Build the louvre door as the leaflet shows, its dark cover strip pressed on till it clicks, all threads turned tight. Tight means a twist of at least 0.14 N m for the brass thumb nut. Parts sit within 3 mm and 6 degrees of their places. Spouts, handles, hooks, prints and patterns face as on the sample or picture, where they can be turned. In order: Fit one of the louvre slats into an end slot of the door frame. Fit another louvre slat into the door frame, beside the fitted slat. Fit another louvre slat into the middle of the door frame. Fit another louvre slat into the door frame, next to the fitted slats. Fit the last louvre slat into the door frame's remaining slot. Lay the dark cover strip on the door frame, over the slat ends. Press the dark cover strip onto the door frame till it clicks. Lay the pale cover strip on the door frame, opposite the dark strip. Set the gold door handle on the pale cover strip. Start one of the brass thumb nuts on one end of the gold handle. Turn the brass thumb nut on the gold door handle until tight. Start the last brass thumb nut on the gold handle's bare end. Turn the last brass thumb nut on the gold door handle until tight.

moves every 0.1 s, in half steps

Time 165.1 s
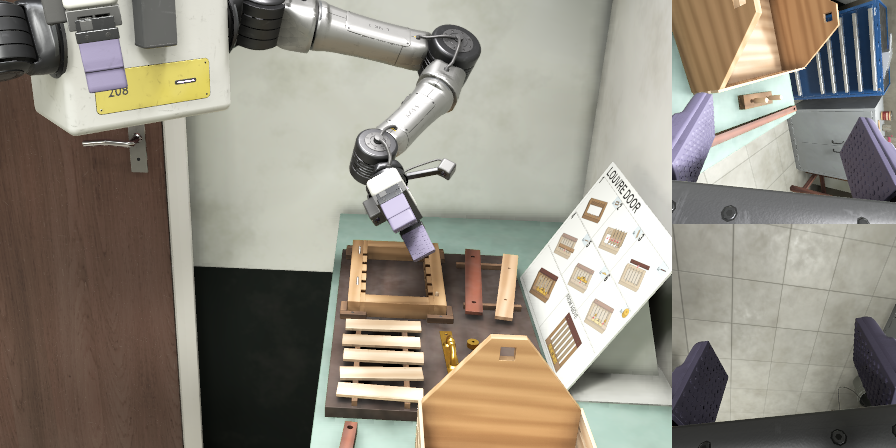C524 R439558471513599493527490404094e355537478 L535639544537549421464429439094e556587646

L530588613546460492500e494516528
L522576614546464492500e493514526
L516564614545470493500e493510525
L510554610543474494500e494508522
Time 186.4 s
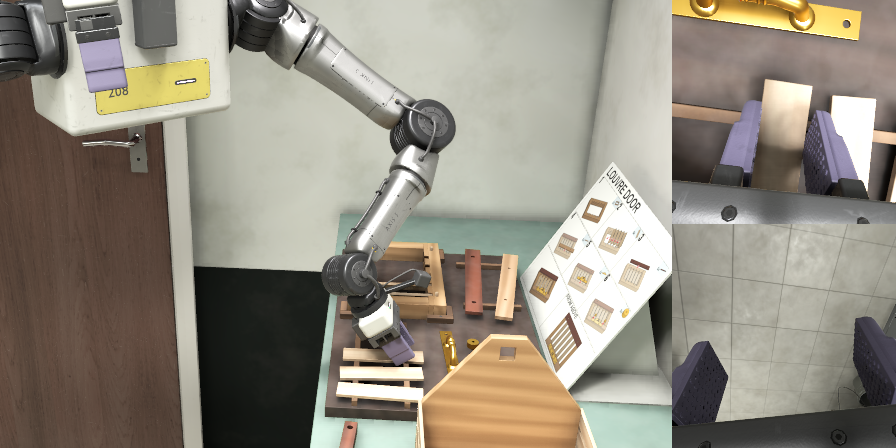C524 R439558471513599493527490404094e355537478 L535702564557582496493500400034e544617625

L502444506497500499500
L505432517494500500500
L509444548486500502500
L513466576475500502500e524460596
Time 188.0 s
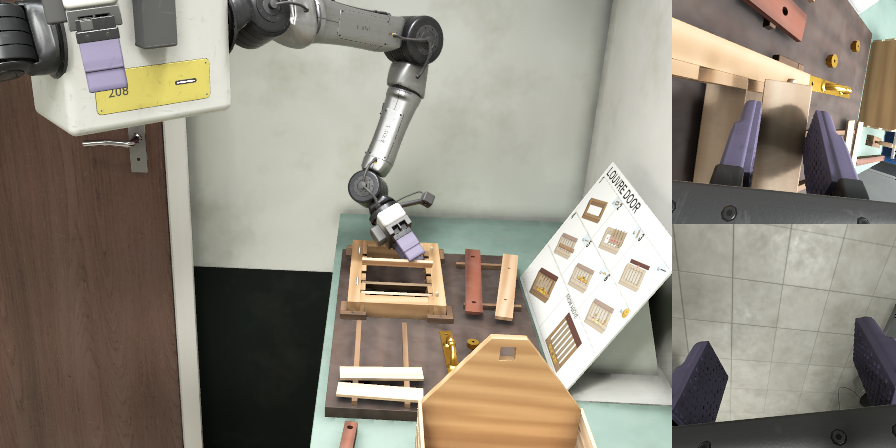C524 R439558471513599493527490404094e355537478 L546688630554559440496430428034e542587686

L501532519
L501526519
L502514514
hold
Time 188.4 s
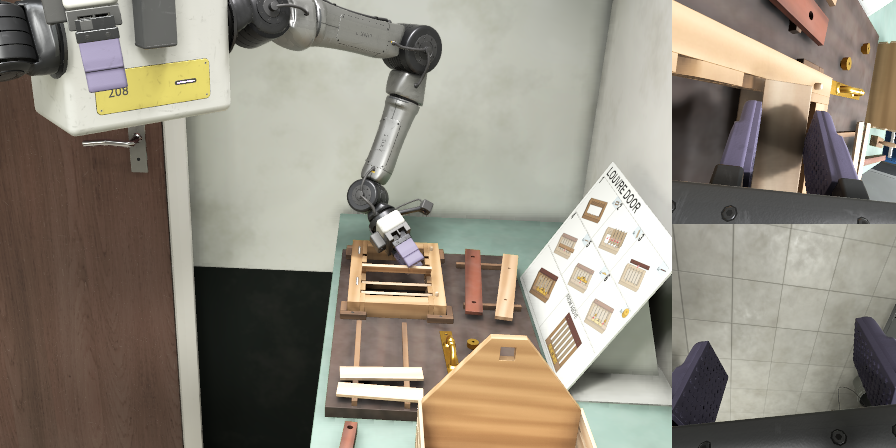C524 R439558471513599493527490404094e355537478 L546693634554558439496429429034e542591685

L501500497
hold
L501500502
L501508508
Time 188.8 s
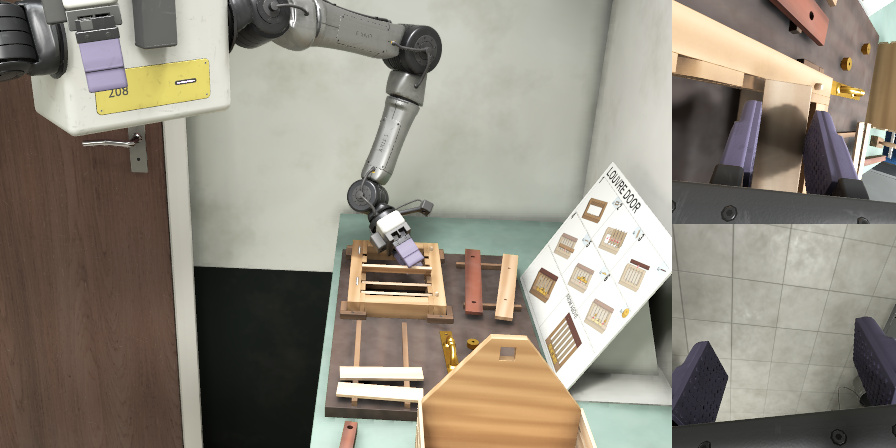C524 R439558471513599493527490404094e355537478 L546693633554558439496429429034e542591685

L502516514
L500522522
L501522523e501514491
L501520523
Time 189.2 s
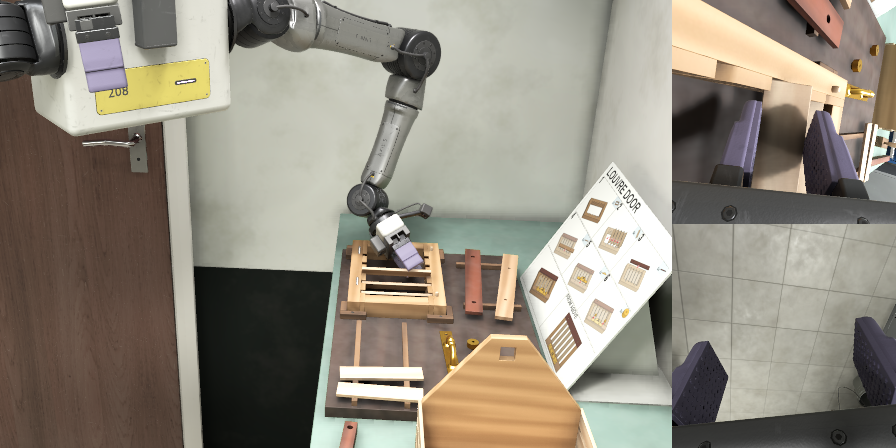C524 R439558471513599493527490404094e355537478 L546697637553558439496429429034e542593684

L502518516499500498510
L500512511499502498504
hold
hold
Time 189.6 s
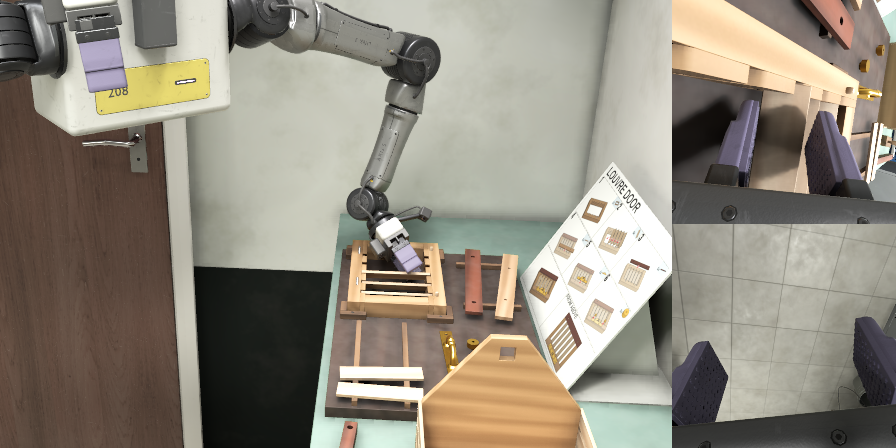C524 R439558471513599493527490404094e355537478 L546700640553557438494429430038e541595683

hold
hold
L501502502509498501500
L501504504519498499500
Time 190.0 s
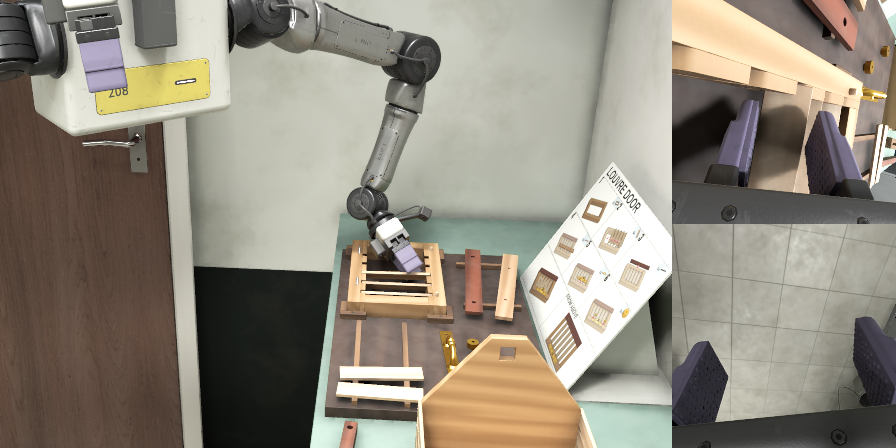C524 R439558471513599493527490404094e355537478 L546700640554560441495432427038e542595683

L501504508528500500500
L502502510534500499500
L501486508536498498500
L501466502533498497500
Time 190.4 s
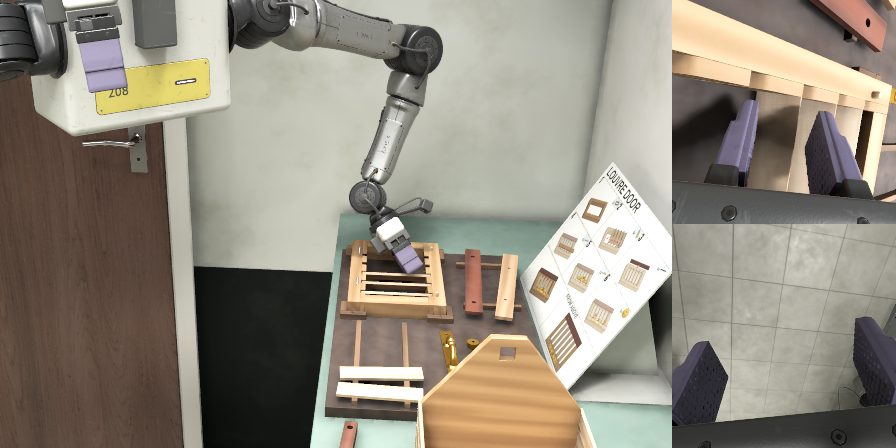C524 R439558471513599493527490404094e355537478 L547698642555572457495452413038e542591684

L498452490532500498500
L497448475528500500504
L491462441522500500500
L486480411517498500500
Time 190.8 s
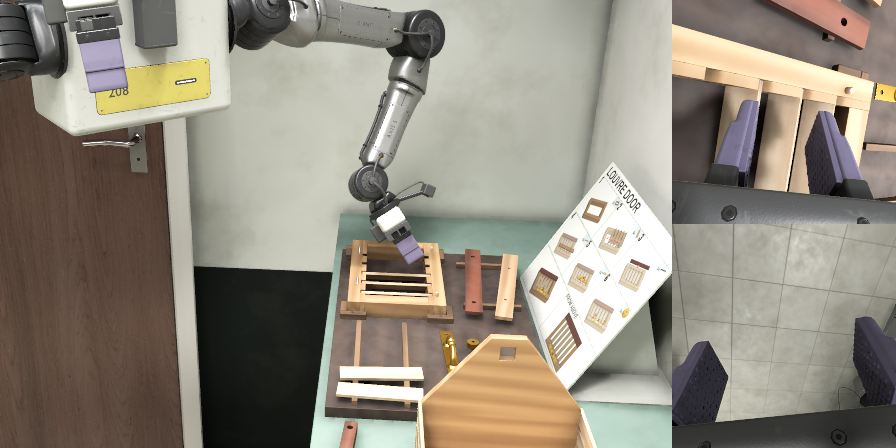C524 R439558471513599493527490404094e355537478 L546689633555578471495468405038e543584686

L483490393513498499500
L484492390513498499500
L485494392513498499500e521550425
L484494390513498499500
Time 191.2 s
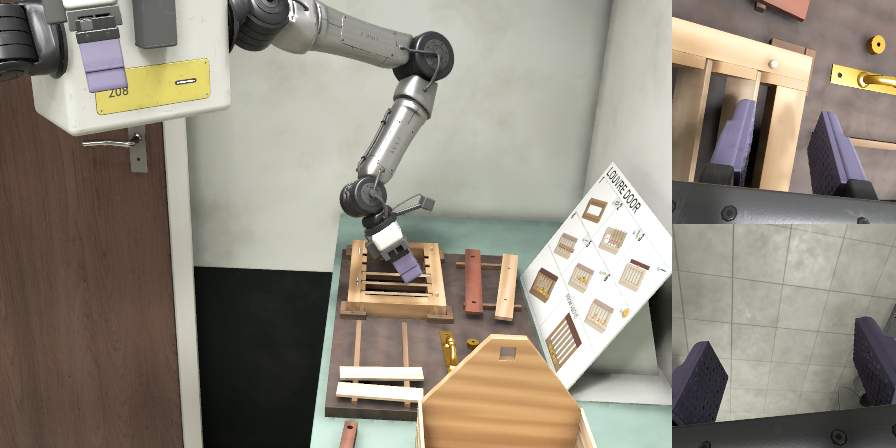C524 R439558471513599493527490404094e355537478 L542688610556580480497478403042e547594674

L484492390511498500500
L484492390512498502500
L484494390513498501500
L484492390513496499500
